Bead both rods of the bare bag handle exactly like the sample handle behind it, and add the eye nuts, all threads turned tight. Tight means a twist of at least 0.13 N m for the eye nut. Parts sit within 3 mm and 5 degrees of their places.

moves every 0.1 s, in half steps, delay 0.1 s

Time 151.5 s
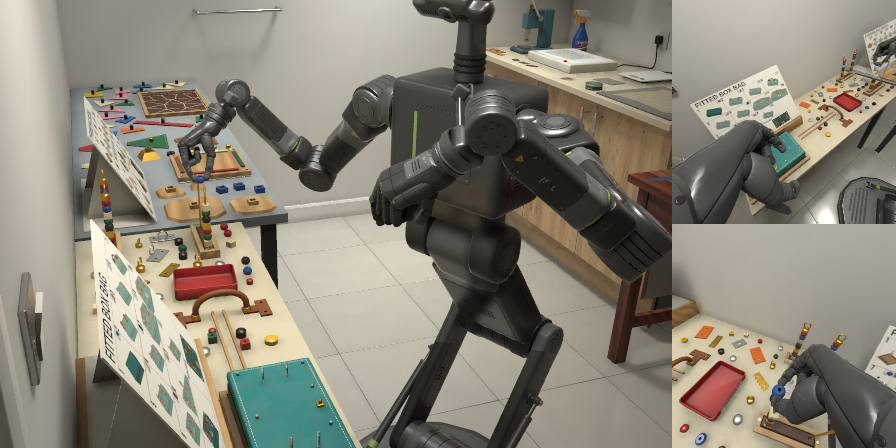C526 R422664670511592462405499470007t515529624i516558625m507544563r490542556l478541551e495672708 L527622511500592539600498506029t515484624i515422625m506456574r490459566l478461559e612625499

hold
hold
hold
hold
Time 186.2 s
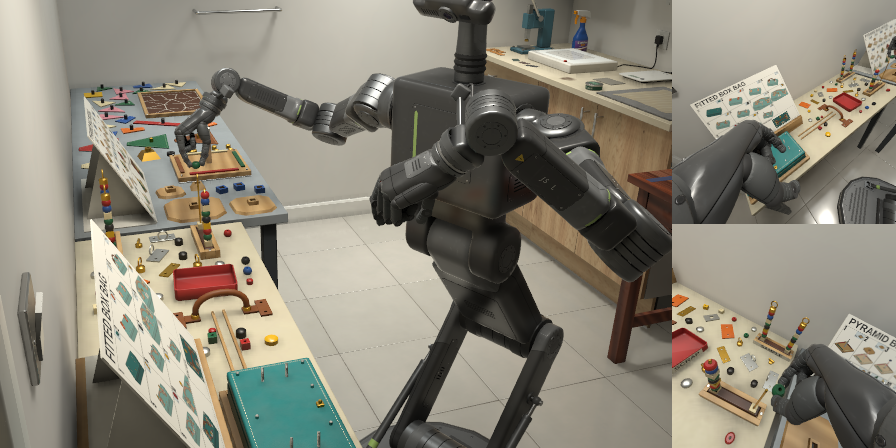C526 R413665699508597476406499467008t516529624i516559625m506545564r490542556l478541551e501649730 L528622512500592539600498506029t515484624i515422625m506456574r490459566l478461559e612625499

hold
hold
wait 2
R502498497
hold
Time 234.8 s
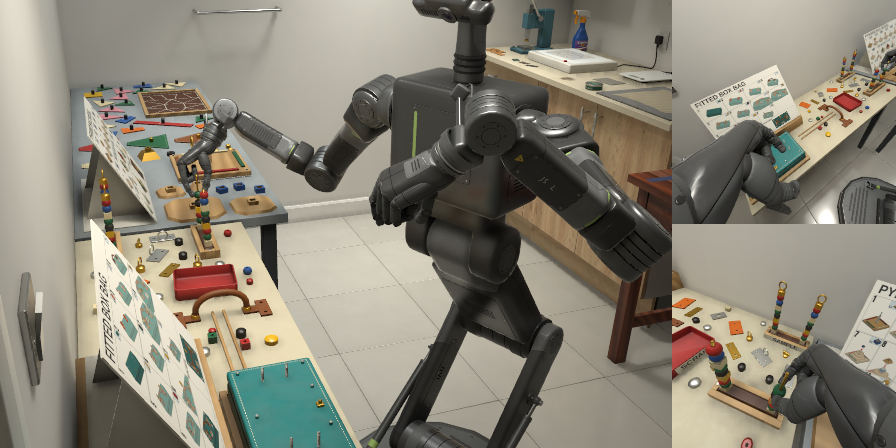C526 R414685695514592463406501466007t515530624i516559625m506545563r490543556l478542551e498673709 L527622511500592539600498506029t515484624i515422625m506456574r490459566l478461559e612625499

R501500498
hold
hold
Rt501507498i501493498
R501500498t501500500i500499500
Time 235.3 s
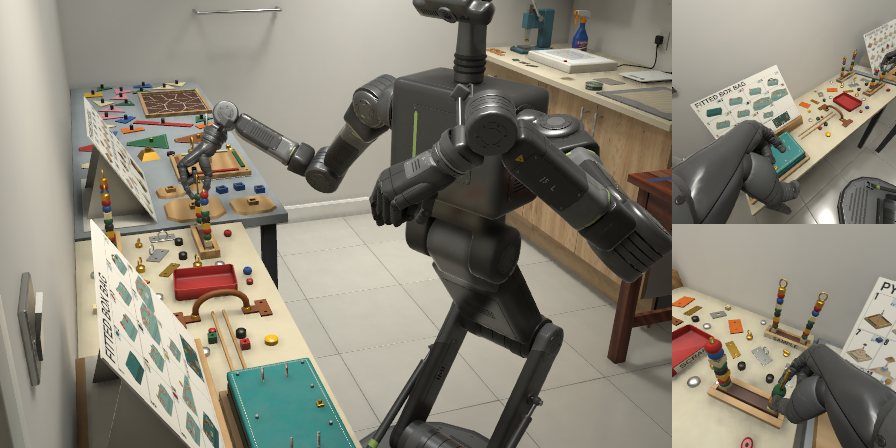C526 R414686695514592463406500467008t515529624i516560625m506545563r490543556l478542551e498673709 L527622511500592539600498506029t515484624i515422625m506456574r490459566l478461559e612625499

R501502498t500499500i500501500
Rt500499500i500502500
R499502497t500498500i500502500
R499498497t500498500i500503500
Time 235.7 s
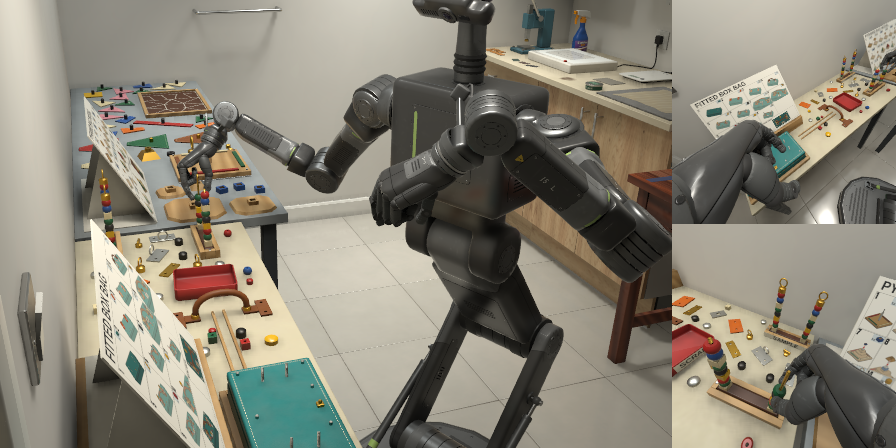C526 R414686695514592463406500467011t515527624i516562625m506545563r490543556l478542551e498674709 L527622511500592539600498506029t515484624i515422625m506456574r490459566l478461559e612625499

R501478498t500492500i500510500m500499504r500498503l501498502
R501452498t500490500i500512500r500497504l500499503
R500418500t500493500m500499508r500497504l501498506
R498400492500502500500m500499507r500499505
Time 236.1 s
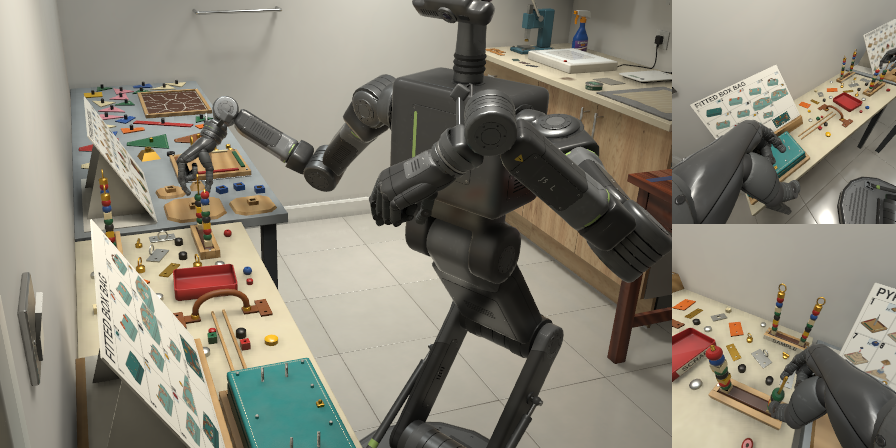C526 R414679695514592463406501467025t515518625i516573625m506544567r490540560l478540554e496671710 L527622511500592539600498506029t515484624i515422625m506456574r490459566l478461559e612625499

R486416460500508500500i499502500m500500506r500500504l500500503
R475456423500516500500r500501503l500500502
R466502395498534499500m500500502r500500502l500500502
R461528383498548499500r500500502
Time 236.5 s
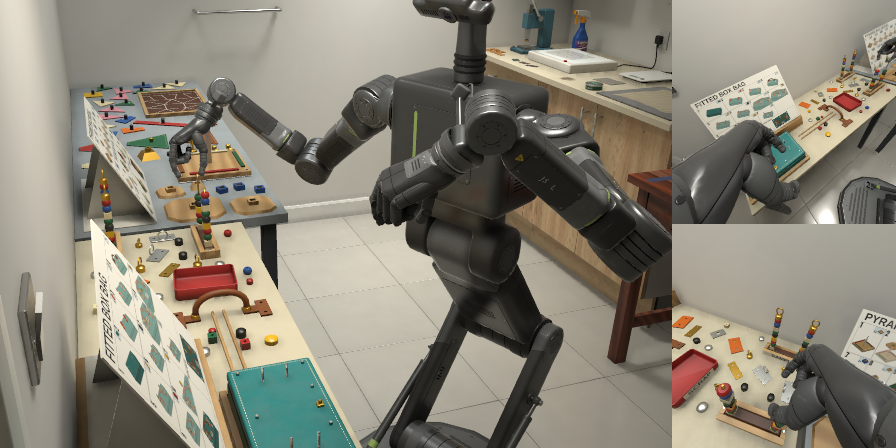C526 R410668685511592462404500474027t515518625i515575625m506544573r490540564l478540558e491668710 L528622512500592539600498506029t515484624i515422625m506456574r490459566l478461559e612625499

R460546378499558497500t500501500
R461548379499560497500
R462550381498560499500
R461550379498560499500
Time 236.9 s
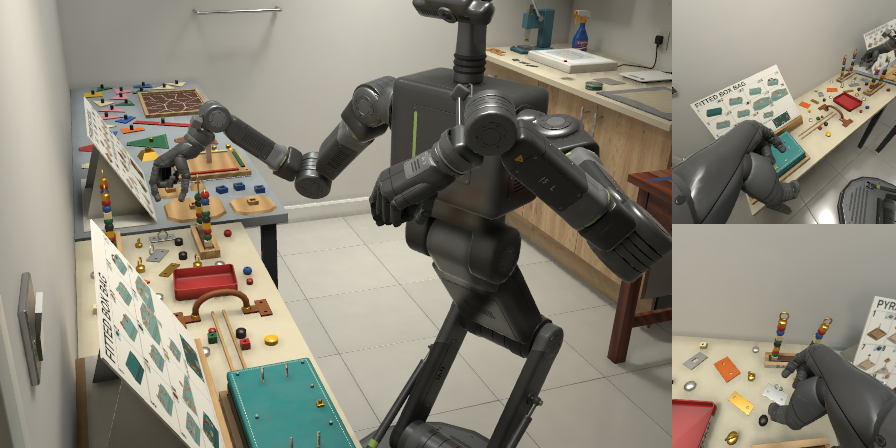C526 R402677662498592460401503512026t515518625i515575625m506543574r490540566l478540559e490675701 L527622511500592539600498506029t515484624i515422625m506456574r490459566l478461559e612625499

R460550380498560499500
R460548380499560497500
R462548381499560497500
R460548380498560499500
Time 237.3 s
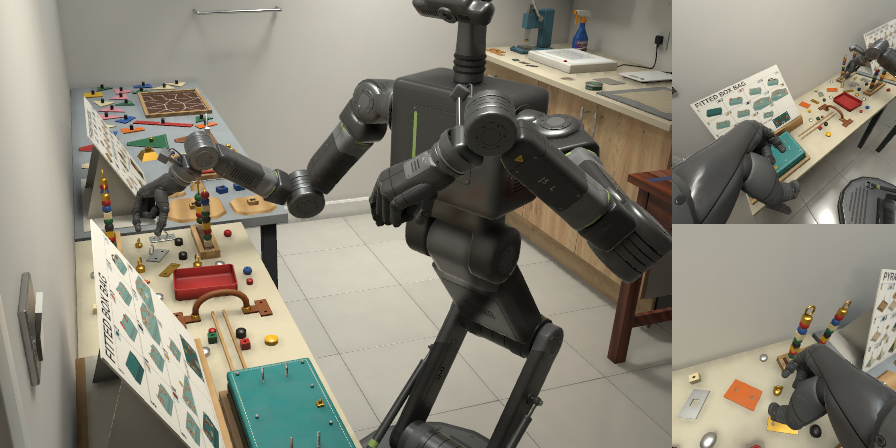C526 R393688635482592464416505555026t515518625i515575625m506543574r490540566l478540559e482681676 L527622511500592539600498506029t515484624i515422625m506456574r490459566l478461559e612625499

R460550380498560499500
R460548380499558497500
R464544387499556497500
R467540398500552500500
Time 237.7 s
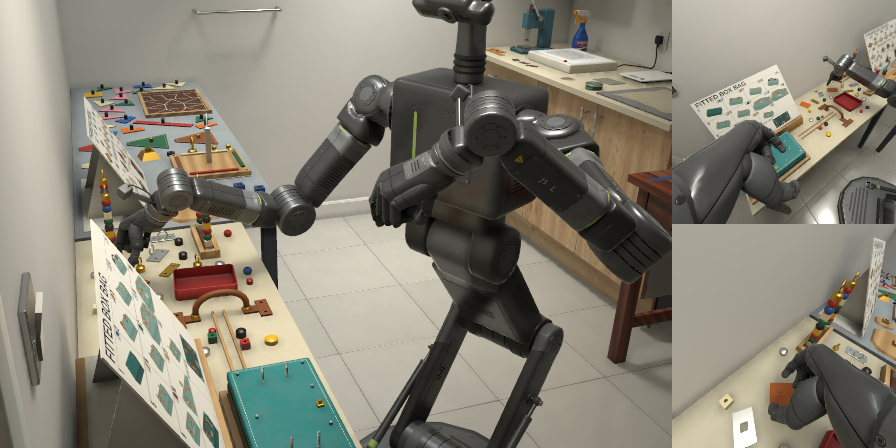C526 R384698611471592473444507583026t515519625i515575625m506543574r490540566l478540559e476676646 L527622511500592539600497506029t515484624i515422625m506456574r490459566l478461559e612625499

R474532418500542500500
R481524441500530500500
R490514469500518500500
hold
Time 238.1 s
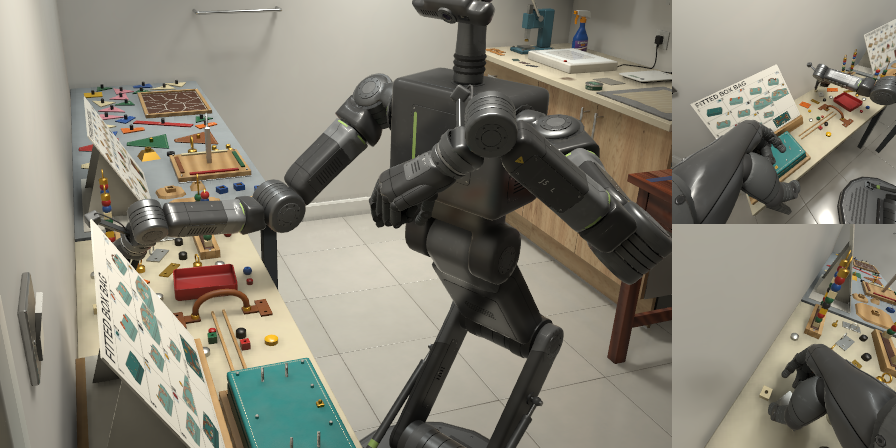C526 R380703598466592480464506593026t515518625i515575625m506543574r490540566l478540559e471665628 L527622511500592539600498506029t515484624i515422625m506456574r490459566l478461559e612625499

hold
hold
hold
hold
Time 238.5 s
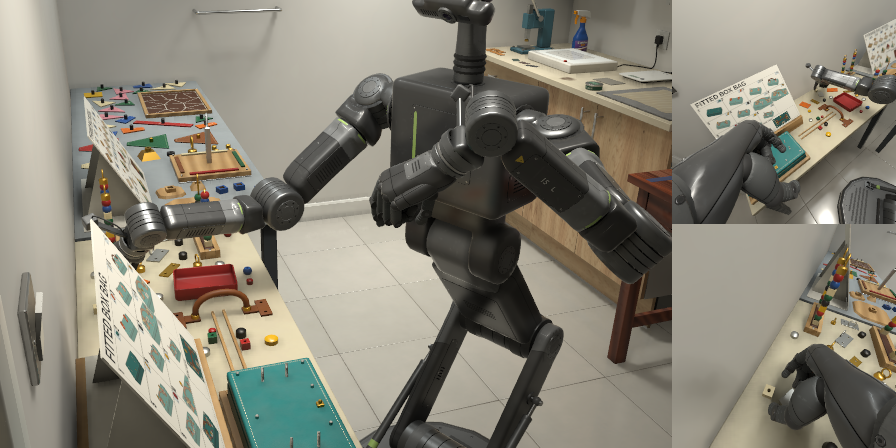C526 R380703598465592481465506593026t515518625i515575625m506543574r490540566l478540559e471664628 L527622511500592539600498506029t515484624i515422625m506456574r490459566l478461559e612625499

hold
R501498505
R502498508
hold
R501498503
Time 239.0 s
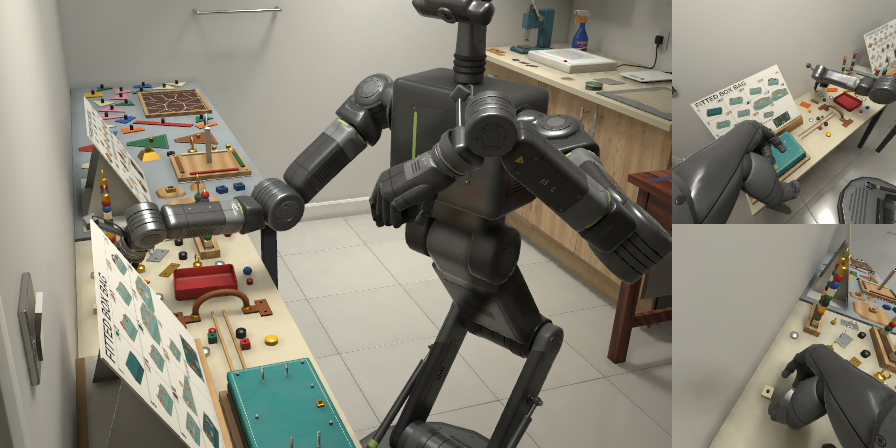C526 R380704599465592481465506593026t515518625i515575625m506543574r490540566l478540559e471665629 L527622511500592539600498506029t515484624i515422625m506456574r490459566l478461559e612625499

hold
hold
R497508498498498499500t500504500i500496500
R491520495t500505500i500495500
R487528495500496500500t500505500i500495500
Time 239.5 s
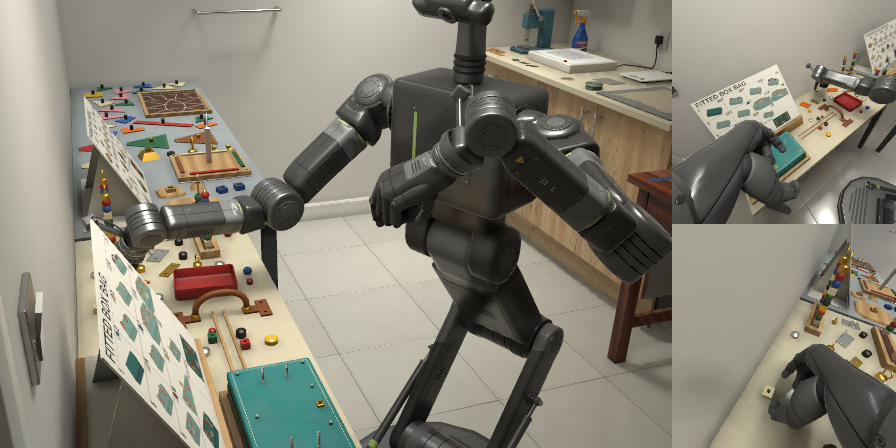C526 R379705598466592480464507593023t515520625i515574625m506543574r490540566l478540559e471665629 L527622511500592539600498506029t515484624i515422625m506456574r490459566l478461559e612625499

R487528495t500505500i500495500
R489524496t500504500i500495500
R492516498t500505500i500494500
R497508498t500505500i500494500
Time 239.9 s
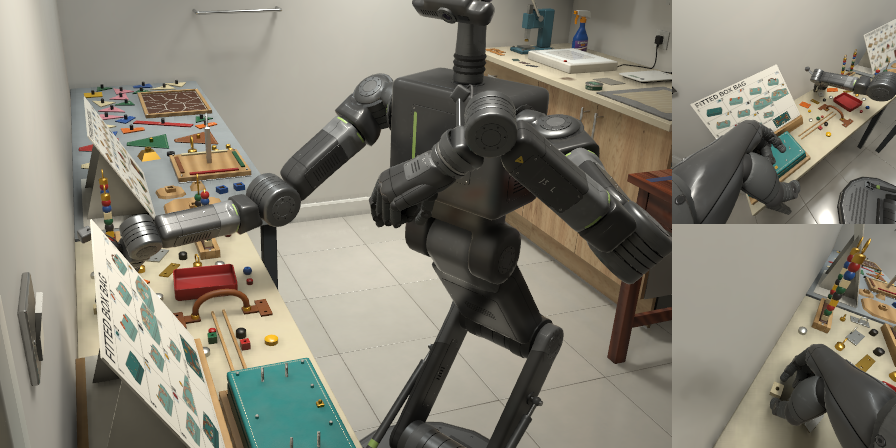C526 R376711597466592480463507593013t515527625i515567626m506543574r490540566l478540559e469661626 L527622511500592539600498506029t515484624i515422625m506456574r490459566l478461559e612625499

R498502499t500505500i501494500
R500502500t500505500i501494500
Rt500505500i501494500
Rt500502499i500497499
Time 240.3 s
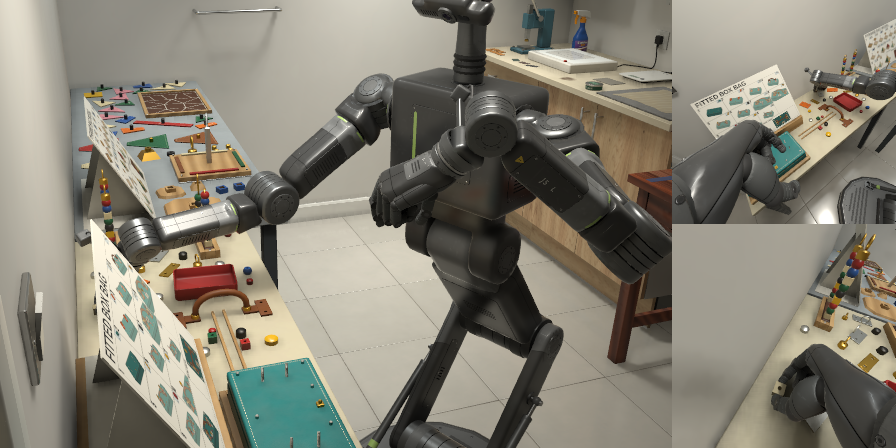C526 R376712597466592480463507593006t515531625i516561626m506543574r490540566l478540559e468660626 L527622511500592539600498506029t515484624i515422625m506456574r490459566l478461559e612625499

R501498503t500507497i501492497m500500499r500500499l501500499
R501496503t501513495i502488495m500500497r500500497l501500497
R502492504t501515495i502487495
R509478508m500500497r500500497
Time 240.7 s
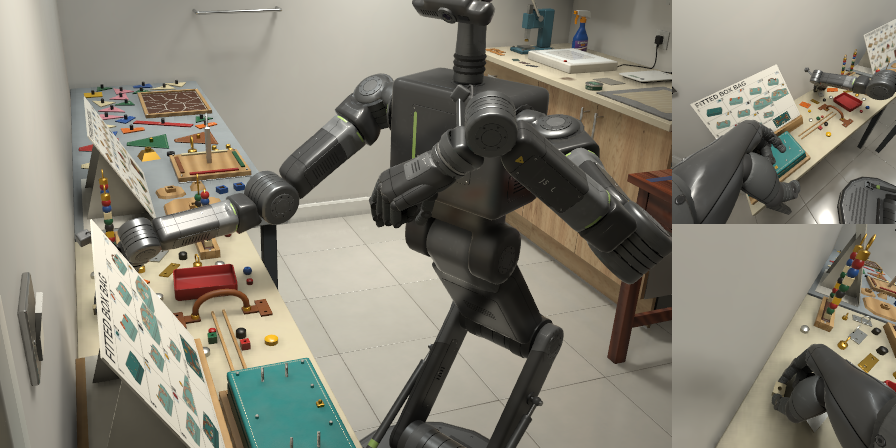C526 R376711597466592480463507593005t515532624i516560625m506544572r490540564l479540557e468660626 L527622511500592539600498506029t515484624i515422625m506456574r490459566l478461559e612625499

R518464517m500500497r500500497l500500498
R525454533m500500497l500500498
R528454548500498500500m500500497r500500497l500500498
R529454565500488500500m500500497r500501497l500501498e518552568
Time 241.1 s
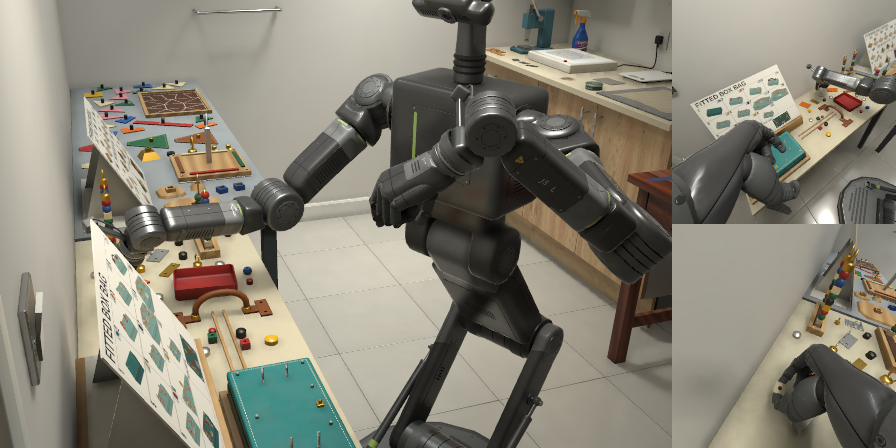C526 R380703602466592480462507592004t515532624i516560625m506544568r490540560l479540555e472668632 L527622511500592539600498506029t515484624i515422625m506456574r490459566l478461559e612625499

R527456580500476500500
R531452599498462499500m500500497r500501498l500501498
R535446612498450499500
R537440620500444500500
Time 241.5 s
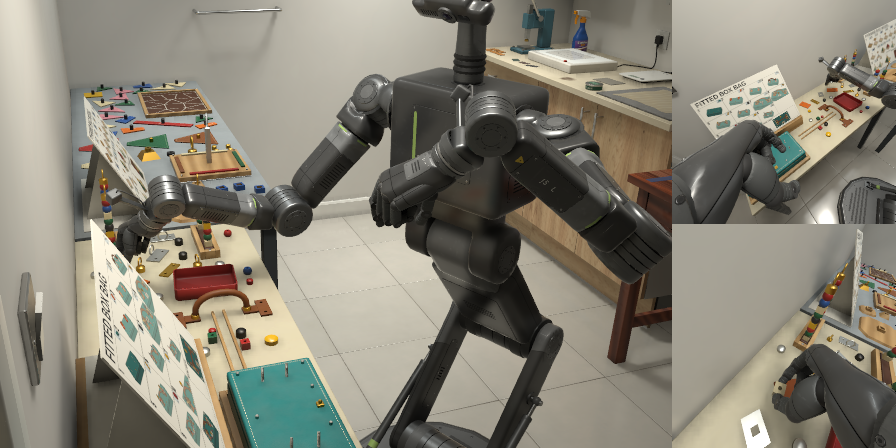C526 R386694620472592472442508581004t515532624i516560625m507544565r490541557l478541552e477678653 L527622511500592539600498506029t515484624i515422625m506456574r490459566l478461559e612625499

R539438621500442500500m500501498r500501499l500501499e522514642
R539436621500442500500
R538438619500444500500
R538438619500442500500r499501499
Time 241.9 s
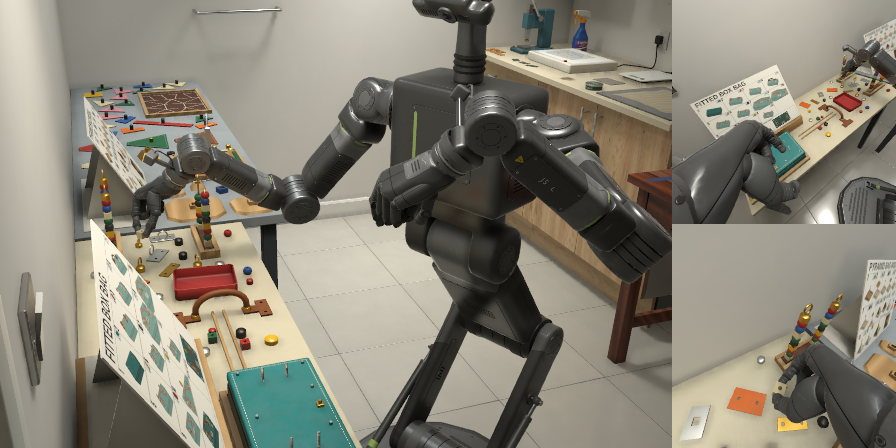C526 R394683644485592464416507553005t515532624i516560625m507545563r490542557l478542551e482680679 L527622511500592539600498506029t515484624i515422625m506456574r490459566l478461559e612625499

R538438619500442500500
R539440617500442500500
R540440620500442500500
R540446620500442500500
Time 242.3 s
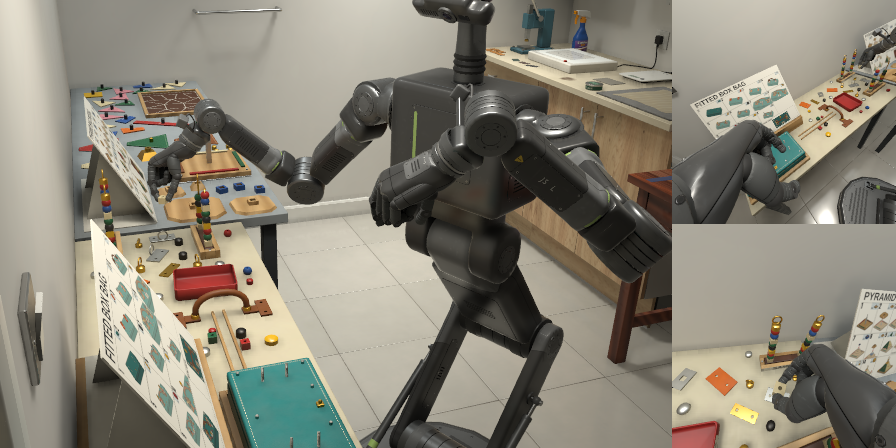C526 R402671667500592461402507517005t515532624i516560625m507545563r490542556l478542551e486674698 L527622511500592539600498506029t515484624i515422625m506456574r490459566l478461559e612625499

R538452619500444500500
R539466617500446500500
R537480612500448500500e509452561
R530494589501458498500e513458554
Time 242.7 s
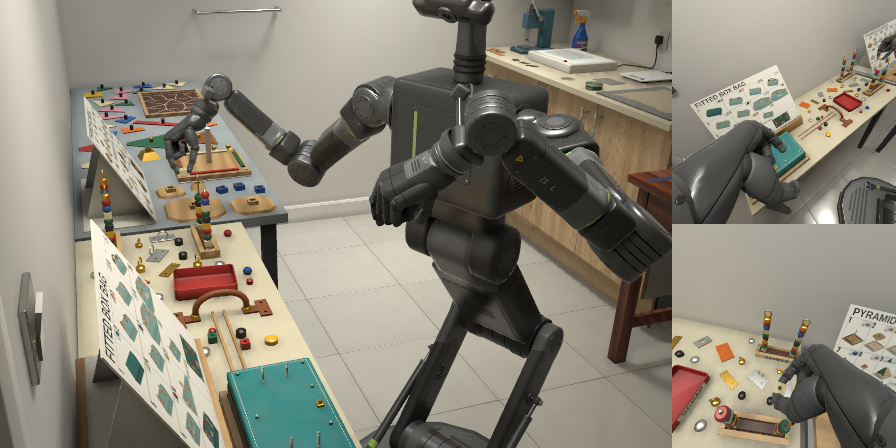C526 R409664688512592462402506484005t515532624i516560625m507545563r490542556l478542551e487668707 L527622511500592539600498506029t515484624i515422625m506456574r490459566l478461559e612625499

R521504560501470498500e513466542
R511506529e509484521
hold
R501498498
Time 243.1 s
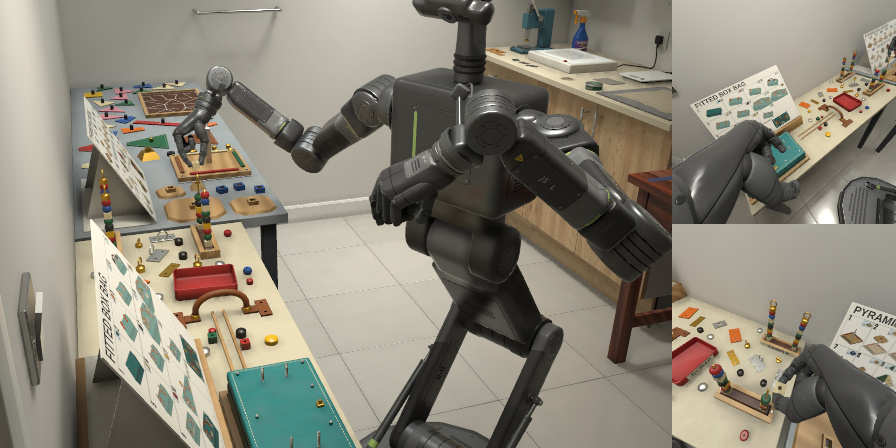C526 R413665699519592465406507467005t515532624i516560625m507545563r490542556l478542551e489662715 L527622512500592539600498506029t515484624i515422625m506456574r490459566l478461559e612626499

hold
hold
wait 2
R501498494
hold
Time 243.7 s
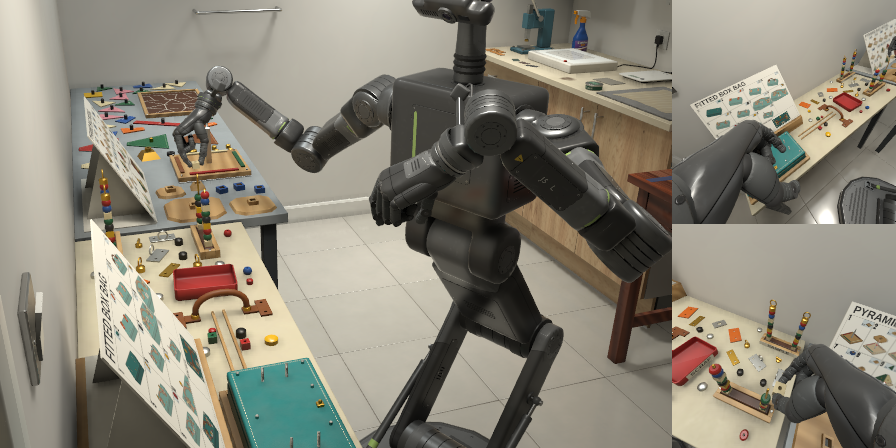C526 R413665699519592465406507467005t515532624i516560625m507545563r490542556l478542551e489662715 L527622512500592539600498506029t515484624i515422625m506456574r490459566l478461559e612626499

hold
hold
R504498493499498502500
R505500487
R507502483499498502500
